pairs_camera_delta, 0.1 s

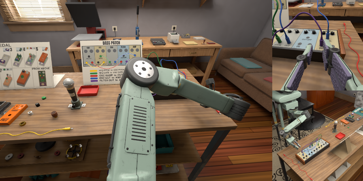R 289 -4 668, -23 -27 93, 97 -10 21, 23. Base. Head -4 36. Camera 1336, 0 -81 -59

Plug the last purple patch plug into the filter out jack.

position x=-16 y=+6 z=-7 rotation rx=-11.5 ry=+3.7 rz=+5.1 | base forward=+0 left=+0 turn_left=+0.0
